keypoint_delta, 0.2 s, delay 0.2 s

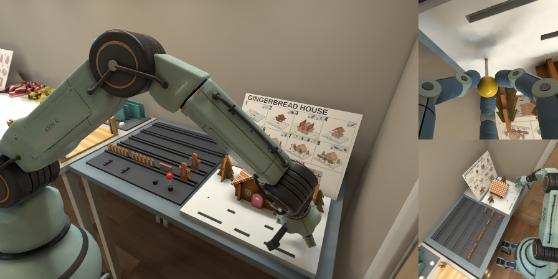R 242 493 425, 38 85 37, -23 -30 93, 20, tips 0 -19 147, 15 8 146, -16 8 146. Base. Camera 573, 0 49 87, 100 -1 0

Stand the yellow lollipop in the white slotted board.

R516493519476510490484523464t500502499i497498499m503498499 B500500500
